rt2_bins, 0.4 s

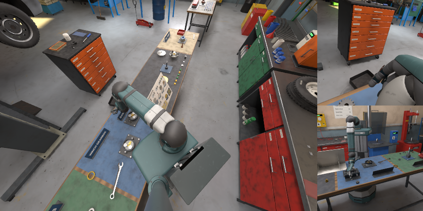R 669 162 911, 20 45 -87, 94 -35 3, 40, tips 15 9 124, 15 85 125, 6 43 74. Base. Camera -5 132 1850, 41 -31 -86, -61 -79 0

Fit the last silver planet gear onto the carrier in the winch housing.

0 129 128 126 128 127 126 148 128 128 128 128 128 128 128 128 128 128 128 128
